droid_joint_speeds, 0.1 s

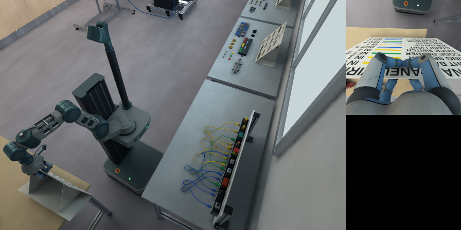R joints 116 -18 14 84 0 82 -59, -66 -534 268, 0 0 -100, 78 -62 0, 4, tips 0 -12 150, 11 0 151, 0 11 151, -11 0 151. Torso joints 578. Base. Camera 786 -526 1385, -31 51 -81, 86 51 -1

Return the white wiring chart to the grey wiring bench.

[-0.02, 0.04, -0.04, -0.14, 0.00, 0.18, -0.02, 1.00, 0.000, 0.000, 0.000, 0.000, 0.000, 0.000, 0.000, 0.000, 0.000, 0.000, 0.000, 0.000, 0.000, 0.000, 0.000, 0.00]
